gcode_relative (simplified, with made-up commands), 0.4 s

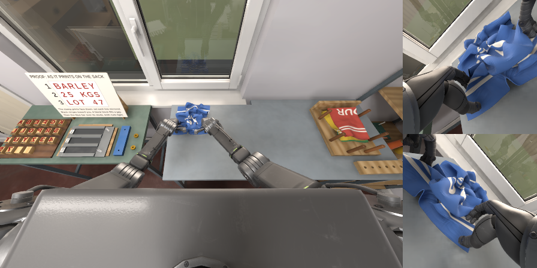R 555 -20 17, 0 -1 -100, 98 18 0, 37, tips 13 14 105, 20 64 106, 5 64 105, -8 34 56, -18 33 50. L 552 158 16, 0 0 -100, -100 -4 0, 37, tips 12 -15 105, 20 -64 105, 5 -65 105, -8 -34 55, -18 -33 50. Base. Head 0 62. Camera 118 1 760, 47 0 -88, 0 -100 0

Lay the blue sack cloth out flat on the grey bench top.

T1 G91 G1 X-0.2 Y-0.4 Z-1.0 A0.0 B0.0 C0.0 S36.8
T2 G91 G1 X-0.3 Y-0.7 Z-1.3 A-0.1 B0.1 C0.0 S36.8
